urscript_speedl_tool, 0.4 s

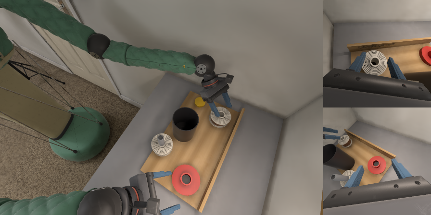R -6 518 3, 71 68 18, 25 0 -97, 80. L 229 602 312, 44 67 -60, -80 0 -60, 63. Camera 719, -6 88 48, 100 6 0

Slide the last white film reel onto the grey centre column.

speedl(in_tool([0.001, 0.000, -0.002, 0.00, 0.00, 0.00]), a=5) # right
rq_move(70) # right
speedl(in_tool([-0.012, -0.001, 0.010, 0.01, 0.00, -0.01]), a=5) # left
rq_move(121) # left
